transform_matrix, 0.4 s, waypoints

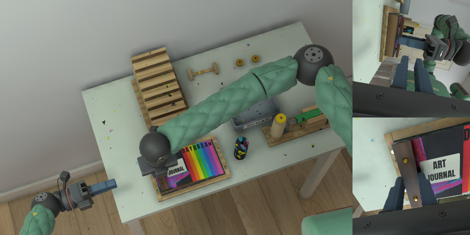R 534 312 58, 0 0 -100, 3 -100 0, 25. L 531 460 83, 3 -100 0, 0 0 100, 12. Base. Camera -30 371 1708, 40 -9 -91, -30 -95 -4
right matrix: 1.000 0.030 0.000 0.534 0.030 -1.000 0.005 0.312 0.000 -0.005 -1.000 0.058; gripper: 0.025
left matrix: 0.999 -0.004 0.035 0.531 0.035 -0.001 -0.999 0.460 0.004 1.000 -0.001 0.083; gripper: 0.012
base: 0.000 0.000 0.000

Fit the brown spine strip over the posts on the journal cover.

right matrix: 1.000 0.030 0.001 0.533 0.030 -1.000 0.004 0.312 0.001 -0.004 -1.000 0.053; gripper: 0.040
left matrix: 0.999 -0.004 0.034 0.531 0.034 -0.001 -0.999 0.460 0.004 1.000 0.000 0.083
